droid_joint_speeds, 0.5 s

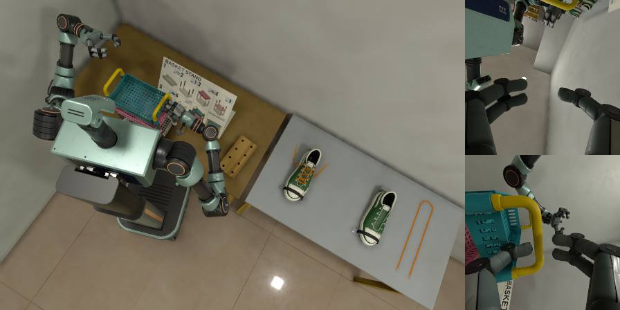R joints -27 32 135 122 -53 -82, 326 -76 378, 24 95 18, -4 -17 98, 26, tips 0 -22 129, 12 21 131, -12 21 131. L joints 33 25 97 133 -99 -123, 437 151 527, -34 -93 11, 89 -36 -28, 40, tips 0 29 129, 12 -28 131, -12 -28 131. Torso joints 722. Base. Camera -190 -392 1607, 29 -2 -96, 24 -97 9

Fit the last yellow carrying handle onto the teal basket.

[-0.02, 0.53, 0.17, 0.49, 0.41, -0.20, 0.80, 0.000, 0.000, 0.000, 0.000, 0.000, 0.000, 0.000, 0.000, 0.000, 0.00, 0.00, 0.00, 0.00, 0.00, 0.00, 0.68, 0.000, 0.000, 0.000, 0.000, 0.000, 0.000, 0.000, 0.000, 0.000, 0.000, 0.000, 0.000, 0.000]
